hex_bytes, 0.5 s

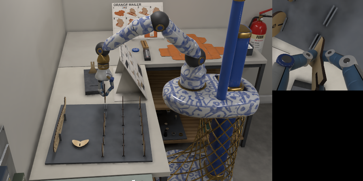R -163 926 1444, 1 99 -13, -100 0 -4, 0, tips 0 -8 146, 5 5 145, -5 5 145. Base. Camera 1030, 0 53 85, 100 -1 0

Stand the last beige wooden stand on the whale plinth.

65C89D6686CB79EABDB17800800800800800800800800800800800800
